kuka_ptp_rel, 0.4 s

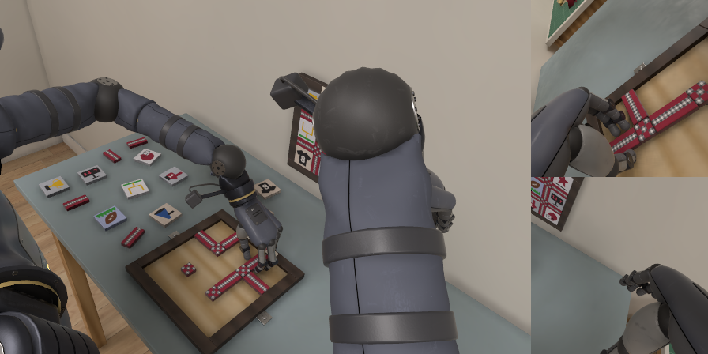R joints 119 71 -74 117 -89 98 -135, 437 -312 377, 0 0 -100, 100 0 0, 96, tips 15 -12 123, 21 106 124, 4 106 125, -13 107 122, -28 104 102. L joints 77 26 -93 94 90 -46 -21, 494 -33 23, 1 -1 -100, -10 99 -1, 25, tips 16 -25 124, 24 -65 126, 7 -65 125, -10 -41 59, -22 -40 53. Torso joints 635. Camera 108 -479 721, 52 59 -62, 78 -62 7

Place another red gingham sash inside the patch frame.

R: PTP_REL {A1 -0.07, A2 -0.02, A3 -0.05, A4 0.18, A5 -0.07, A6 -0.07, A7 0.17}
L: PTP_REL {A1 2.87, A2 3.49, A3 1.42, A4 2.38, A5 2.91, A6 -2.34, A7 -0.26}
L: GRIP(43.1)
L: SET_thumb({thumb_x -1.1, thumb_y 5.5, thumb_z 0.0})
L: SET_index({index_x -0.1, index_y -8.6, index_z -0.1})
L: SET_middle({middle_x 0.0, middle_y -8.7, middle_z -0.2})
L: SET_ring({ring_x 0.1, ring_y 0.2, ring_z 4.5})
L: SET_little({little_x -0.6, little_y 0.5, little_z 3.5})
SET_torso({t1 1.1})
